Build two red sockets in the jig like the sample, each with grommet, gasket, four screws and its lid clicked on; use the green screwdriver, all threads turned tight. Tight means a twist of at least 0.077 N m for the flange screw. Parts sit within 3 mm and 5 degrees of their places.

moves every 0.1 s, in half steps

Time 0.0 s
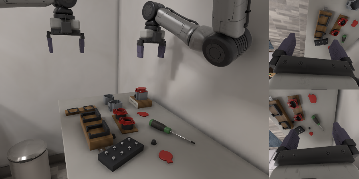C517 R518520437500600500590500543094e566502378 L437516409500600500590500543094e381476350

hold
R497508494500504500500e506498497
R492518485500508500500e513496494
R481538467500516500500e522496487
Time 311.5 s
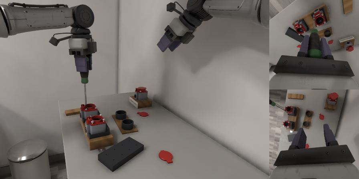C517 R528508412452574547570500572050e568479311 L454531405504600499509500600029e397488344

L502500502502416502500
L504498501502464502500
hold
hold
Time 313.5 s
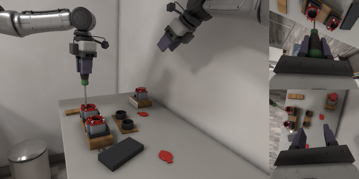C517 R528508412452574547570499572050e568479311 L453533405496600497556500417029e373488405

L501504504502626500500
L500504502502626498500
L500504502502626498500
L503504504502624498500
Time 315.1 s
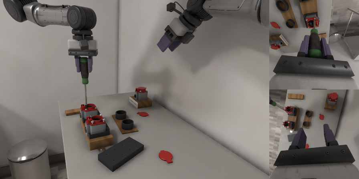C517 R528508412452574547570499572050e568479311 L453532406500600504401500486029e382474441

L500496498500454500500
L500494500500440500500
L498488500500416500500
L500482498500394500500
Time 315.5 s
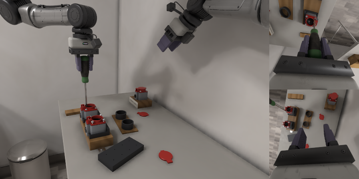C517 R528508412452574547570499572050e568479311 L453530406498600504417500444029e379478434

L501488494500384500500
L502496490500382500500
L506500483500382500500
L511500476500382500500
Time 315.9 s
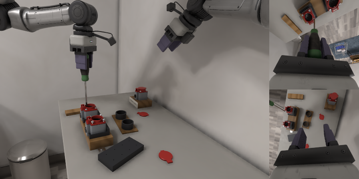C517 R528508412452574547570500572050e568479311 L454529404496600500487500401029e375485419

L513500468500384500500
L515500463500384500500e509530401
L517500463502382500500
L519500463502382500500
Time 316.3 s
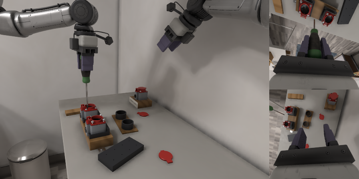C517 R528508412452574547570500572050e568479311 L457529397497600497566500425029e377491398

L518500461500384500500
L517500463500384500500
L516498469500382500500e524498379
L514498474500382500500e528490380
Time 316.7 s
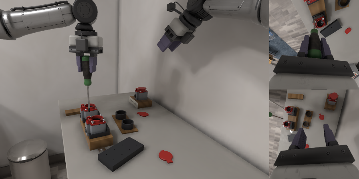C517 R528508412452574547570500572050e568479311 L461529389500600496600500501029e382493371

L511500482500384500500e533482382
L508500487500384500500e539474383
L503502493500384500500e544468388
L502504500502382500500
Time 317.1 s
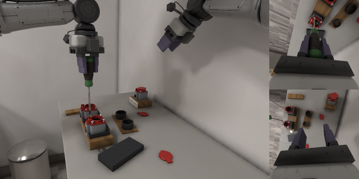C517 R528508412452574547570500572050e568479311 L462529386503600497566501575029e390488347

L502504502502382500500e561458398
L502504502500392500500
L500502502500432500500
L500500500500474500500
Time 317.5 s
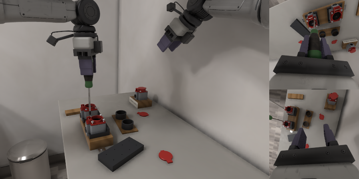C517 R528508412452574547570500572050e568479311 L462530386504600499500501600029e402480329

hold
L502500502500500500500
L502502500
L502510500500504500500
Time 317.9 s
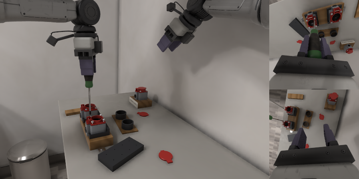C517 R528508412452574547570499572050e568479311 L462530387504600500497500600029e403480329

L500518500502514500500e483510519
L500514502502554500500e457528551
L500506500500598500500e436542585
L500504500500620498500
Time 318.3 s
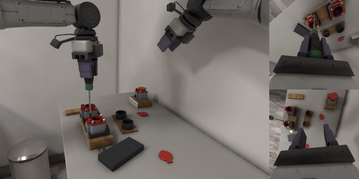C517 R528508412452574547570499572050e568479311 L462532386504600498534500594029e395485338

L500504498500626498500e438538613
L500504498502626500500
L498504498502626500500e457526620
L498504500500626498500
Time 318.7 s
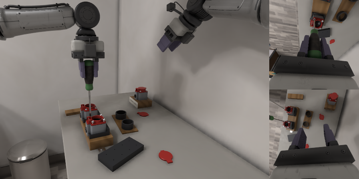C517 R528508412452574547570499572050e568479311 L462532386501600496595500533029e385492362

L498504500500626498500
L498504500500624500500e487508617
L498504500502624500500
L498504502500626500500
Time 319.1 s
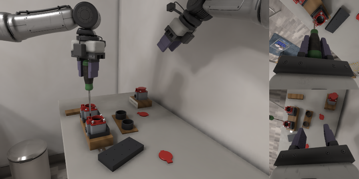C517 R528508412453574547570499572050e568479311 L462532386498600496584500446029e381494385

L498504502500626500500
L498504502500626500500
L498504502500626500500e522488602
L500504502500626500500
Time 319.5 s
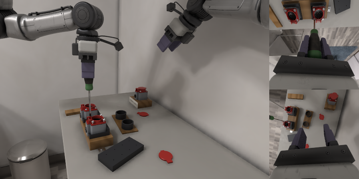C517 R528508412452574547570499572050e568479311 L462532387496600499510499401029e384492406

L500504502500624500500
L500504500502624500500
L500504500502626498500
L500504502500626500500e548466588
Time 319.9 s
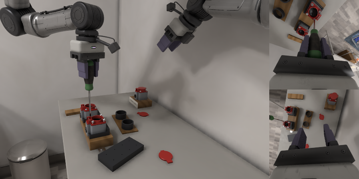C517 R528508412452574547570499572050e568479311 L462532387497600503429500430029e391488424

L502504502500626500500
L502504500502626500500
L502504500502626500500
L502504500500626500500
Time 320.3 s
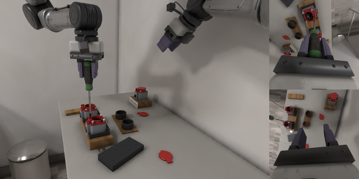C517 R528508412452574547570499572050e568479311 L462532387500600504401500512029e403480441

L502504500500626500500
L500504498502624498500
L500504498502624500500
L502504498500626500500
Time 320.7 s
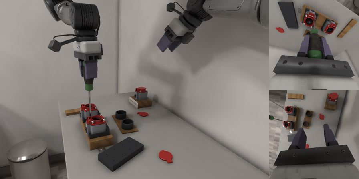C517 R528508412452574547570499572050e568479311 L462532387504600502447500585029e418469453

L502502500500618500500
L500496498502572500500
L500490498502516500500e494504499
L500486498500452498500e406558470
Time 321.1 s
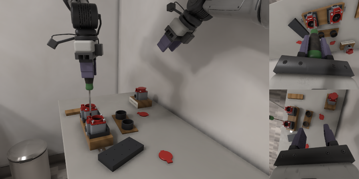C517 R528508412453574547570499572050e568479311 L463532387504600501497500600029e429462458

L498490502500404500500e377576450
L496496503500380500500
L500498502500376500500
L498500500500376500500
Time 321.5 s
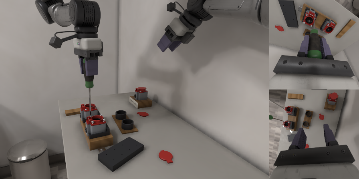C517 R528508412452574547570499572050e568479311 L463530387503600503427500569029e407475447

L498500500502380500500e447542441
L498500500502380500500
L500500500500378500500
L498502498500376500500
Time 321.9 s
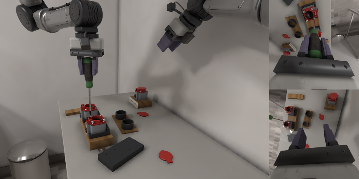C517 R528508412452574547570500572050e568479311 L462530387499600504401500487029e396484433

L498500498500378500500
L498500500500378500500
L498500498500376500500
L500500498502376500500
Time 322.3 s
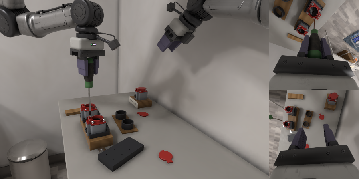C517 R528508412452574547570500572050e568479311 L462530387496600501448499415029e387490415

L502500498502376500500e476518411
L502500498500376500500
L500500498500378500500
L499500496500378500500
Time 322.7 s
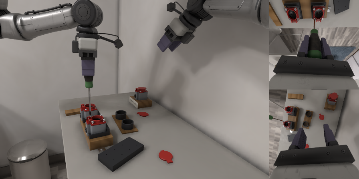C517 R528508412452574547570500572050e568479311 L462530387496600498524499403029e382493395

L502500498500378500500
L504500499500380500500
L504500499502384500500
L502500498502384500500
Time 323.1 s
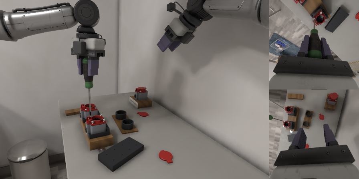C517 R528508412452574547570500572050e568479311 L462530386499600496594500466029e383493372

L502500498500382500500
L504498499500378500500
L504498501502378500500
L504498501502378500500e558464388
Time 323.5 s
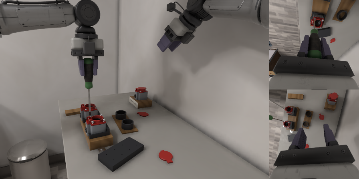C517 R528508412452574547570500572050e568479311 L462531386502600496591500541029e390488347

L504498501500376500500
L504498501500378500500e573454406
L504498501502382500500e562456428
L503498504502412500500e536474460
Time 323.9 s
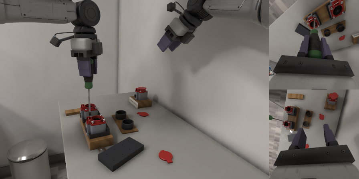C517 R528508412452574547570499572050e568479311 L462531386504600499516500599029e404479328

L502498502502458500500
hold
hold
L502502500
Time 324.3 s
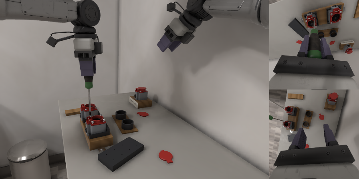C517 R528508412452574547570500572050e568479311 L462531386504600501497499600029e406477326

L502508502498504498500
L502516500498516498500
L502512500500556500500e458528545
L502506498500598500500e431544579
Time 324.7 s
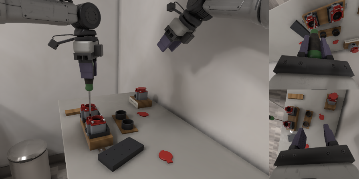C517 R528508412452574547570499572050e568479311 L463532386504600499506500600029e403480330

L500504500500620498500
L500504498500624498500e430544610
L500504498500626498500
L498504498500626498500
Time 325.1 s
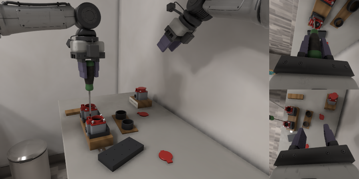C517 R528508412452574547570499572050e568479311 L463532386502600496578501562029e389489351

L498504498500626498500e461524617
L498504498502626498500
L500504500500626500500
L500504500500624500500e491508617
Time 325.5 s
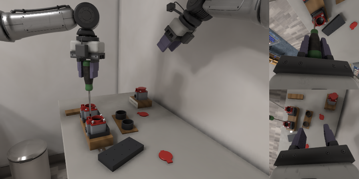C517 R528508412452574547570499572050e568479311 L462532386499600496597500477029e383494375

L498504502500624500500
L498504502500626498500
L498504502500626498500
L500504502502626500500
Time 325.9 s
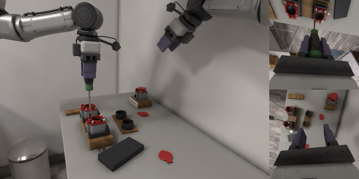C517 R528508412452574547570499572050e568479311 L462533387496600498532499405029e383493397

L500504502502626500500
L500504502502626500500e527482599
L500504502500624498500
L502504502500626500500
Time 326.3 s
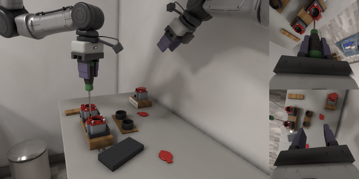C517 R528508412452574547570499572050e568479311 L462533387496600502446500416029e388490417

L502504502502626500500
L502504502502626500500
L502504502500626498500
L502504500500626498500
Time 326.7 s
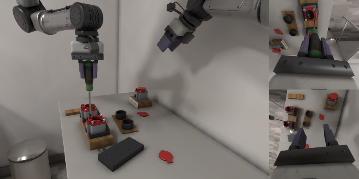C517 R528508412452574547570499572050e568479311 L462533387499600504401500489029e397484434

L502504500502626498500
L504504497502624498500
L504504499500626500500
L504504497500626500500
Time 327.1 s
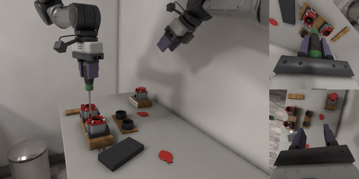C517 R528508412452574547570499572050e568479311 L463533387503600503430500571029e411474449

L502504498500626498500
L500502498502616498500
L500496498500572498500
L500490498500516498500e496498503
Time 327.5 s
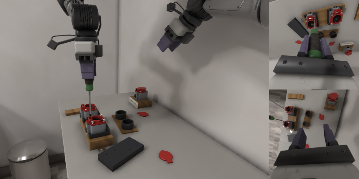C517 R528508412453574547570499572050e568479311 L463533387504600500497500600029e426463457

L500488500500452500500e438540477
L500490500500404500500e413558457
L498494502502380500500
L498498502502376500500
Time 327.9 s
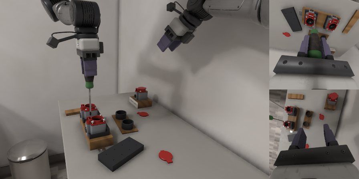C517 R528508412452574547570499572050e568479311 L463530387504600502444500583029e412473450

L498502500500378500500
L498500500500380500500e445542442
L498500500502380500500
L500500500502378500500
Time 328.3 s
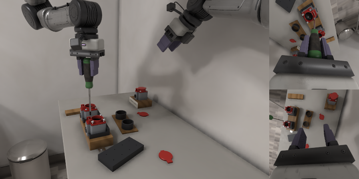C517 R528508412452574547570500572050e568479311 L462530387500600504400500509029e399482437

L498500498500378500500
L498500500500378500500
L498500500500376500500
L500502498500376500500
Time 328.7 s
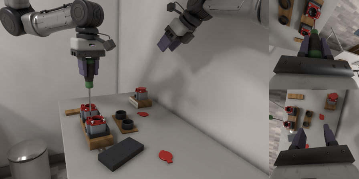C517 R528508412452574547570500572050e568479311 L462530387497600503422500437029e389489420

L499500496502376500500
L500500498502378500500e477518413
L502500498500378500500
L502500498500376500500
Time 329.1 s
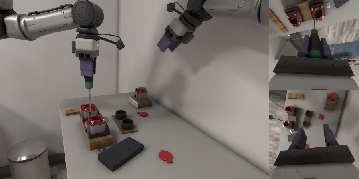C517 R528508412452574547570500572050e568479311 L462531387495600499512500401029e384493401

L501500496500376500500
L501500496502378500500
L502498500502382500500
L502498500502386500500
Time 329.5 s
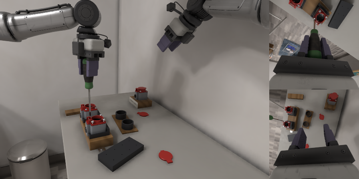C517 R528508412452574547570500572050e568479311 L462531386497600496585500447029e383494378

L502500500500384500500
L504500497500380500500
L504500499502378500500
L504498499502376500500
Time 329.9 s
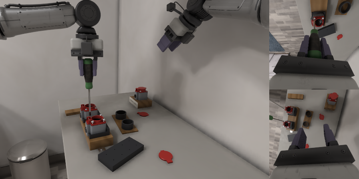C517 R528508412452574547570500572050e568479311 L462531386501600495595500530029e388490354

L504498501500376500500
L504498501500378500500e565456395
L504500501502380500500e567454409
L503500504502382500500e560458426
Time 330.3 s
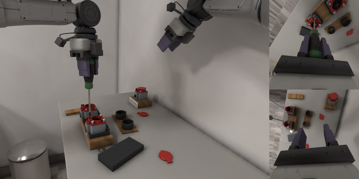C517 R528508412452574547570499572050e568479311 L462531386504600498537501593029e401481332

L502498502502410500500e538472458
L502498502502458500500
hold
hold
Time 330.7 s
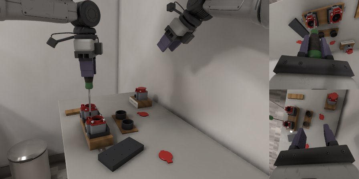C517 R528508412452574547570499572050e568479311 L462531386504600500497500600029e406478326

hold
L502506500500504500500
L502514500500514500500
L502512500500554498500e458530545
L500504500500598498500e433546579
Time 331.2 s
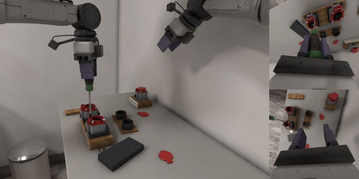C517 R528508412452574547570500572050e568479311 L463533386504600500514500599029e402480330

L500502500500620498500
L500502498500624498500e434542609
L500502498500624498500
L500502498500626498500e451530619
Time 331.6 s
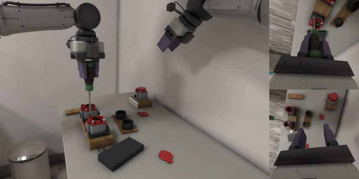C517 R528508412452574547570499572050e568479311 L462533386502600496585500553029e389489351

L500502498500626500500
L498502500500624500500
L498502500500624498500e481512616
L498502500500624498500
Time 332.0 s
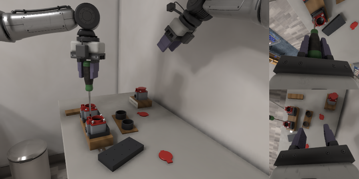C517 R528508412452574547570499572050e568479311 L462533386498600496594500466029e382494375

L500502502500624500500
L500502502500624500500
L500502502500624500500e512494605
L500502502500624498500
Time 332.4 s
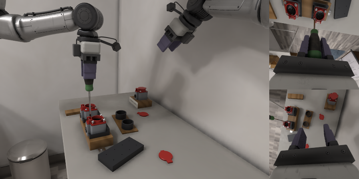C517 R528508412452574547570499572050e568479311 L462533386495600498532500405029e383493398

L500502502502622498500
L500502502502624498500
L502502502502624500500
L504502501500624500500e542476593
